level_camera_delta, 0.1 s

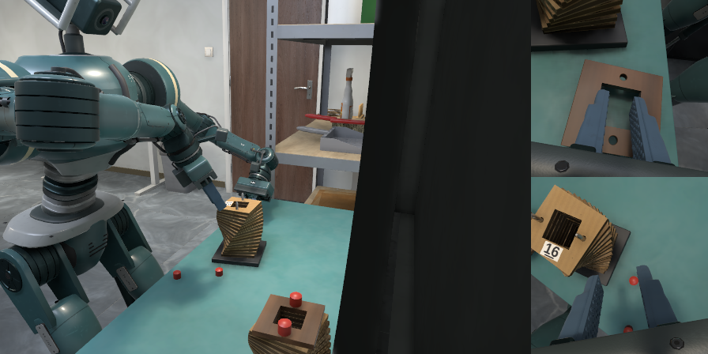R -106 314 783, 42 88 23, 44 2 -90, 34. L -64 463 1027, -35 69 -64, -88 0 48, 22. Base. Camera 1281, 0 31 95, 100 -1 0

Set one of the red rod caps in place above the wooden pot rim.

R494541490502481496500 L501454499500493500505 B500500500
